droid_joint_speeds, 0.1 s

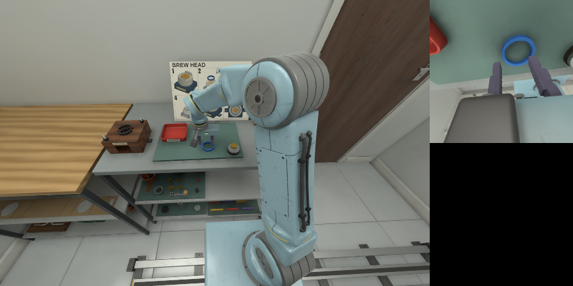R joints -20 21 11 106 -21 62 16, 463 224 50, 0 1 -100, 1 -100 -1, 42. Torso joints 349. Base. Camera 19 181 516, 68 -3 -73, -4 -100 0

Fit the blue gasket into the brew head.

[0.00, 0.06, -0.01, 0.08, 0.03, -0.17, 0.06, 0.76, 0.001, 0.000, 0.000, 0.00]
